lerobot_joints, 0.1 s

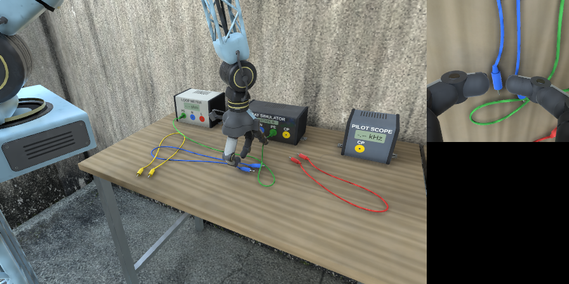R joints 20 43 0 123 7 12 -38, 569 -173 39, 5 1 -100, 98 20 5, 17, tips 0 -22 158, 30 125 157, 0 19 160, -30 122 159. Torso joints 633. Camera 15 -661 489, 60 66 -46, 72 -69 -5
{"j1.pos": 19.7, "j2.pos": 42.7, "j3.pos": 0.1, "j4.pos": 122.9, "j5.pos": 6.9, "j6.pos": 12.3, "j7.pos": -38.0, "grip.pos": 11, "thumb_x.pos": 0.0, "thumb_y.pos": -21.6, "thumb_z.pos": 157.9, "index_x.pos": 30.3, "index_y.pos": 124.7, "index_z.pos": 156.6, "middle_x.pos": 0.0, "middle_y.pos": 19.0, "middle_z.pos": 160.2, "ring_x.pos": -30.3, "ring_y.pos": 122.5, "ring_z.pos": 159.0, "t1.pos": 633.4}

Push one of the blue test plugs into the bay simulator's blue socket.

{"j1.pos": 20.0, "j2.pos": 43.1, "j3.pos": 0.5, "j4.pos": 122.8, "j5.pos": 6.1, "j6.pos": 12.0, "j7.pos": -39.1, "grip.pos": 11, "thumb_x.pos": 0.0, "thumb_y.pos": -21.4, "thumb_z.pos": 157.9, "index_x.pos": 30.3, "index_y.pos": 124.7, "index_z.pos": 156.5, "middle_x.pos": 0.0, "middle_y.pos": 18.9, "middle_z.pos": 160.3, "ring_x.pos": -30.3, "ring_y.pos": 125.1, "ring_z.pos": 156.5, "t1.pos": 633.2}
